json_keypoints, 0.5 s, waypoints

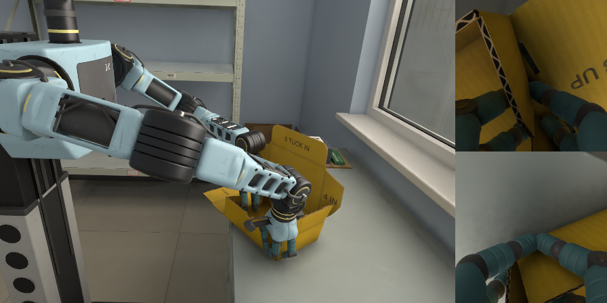R 547 -98 810, -2 26 -97, -29 92 25, 0, tips 18 -1 128, 19 11 129, -19 2 130, -19 -21 131. L 496 104 798, 4 1 -100, -6 100 0, 0, tips 19 4 130, 19 -10 130, -19 -2 130, -19 17 132. Base. Camera 411 -719 1331, 1 92 -38, 100 0 3
{"right": {"points": [549.4, -129.1, 926.2, 549.8, -107.4, 807.7, 544.0, -88.9, 812.8], "thumb": [18.4, -0.9, 128.3], "index": [18.6, 10.5, 128.8], "middle": [-18.6, 1.6, 130.0], "ring": [-18.6, -20.7, 130.7]}, "left": {"points": [490.4, 103.8, 917.4, 494.9, 114.4, 797.6, 496.1, 94.5, 797.5], "thumb": [18.8, 3.8, 129.8], "index": [18.6, -9.6, 129.9], "middle": [-18.6, -2.2, 129.6], "ring": [-18.6, 17.5, 131.6]}, "base": [0.0, 0.0, 0.000]}

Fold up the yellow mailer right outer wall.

{"right": {"points": [540.4, -90.3, 925.8, 553.9, -115.2, 805.8, 538.0, -60.1, 806.3], "thumb": [18.4, -24.6, 131.2], "index": [18.6, 29.9, 131.8], "middle": [-18.6, 25.3, 131.3], "ring": [-18.6, -25.5, 131.7]}, "left": {"points": [486.8, 100.2, 905.7, 492.0, 110.5, 785.8, 492.1, 90.2, 785.8], "thumb": [18.6, -9.2, 123.1], "index": [18.6, 12.6, 119.1], "middle": [-18.6, 14.9, 118.4], "ring": [-18.6, -12.0, 119.2]}, "base": [0.0, -0.1, -0.001]}
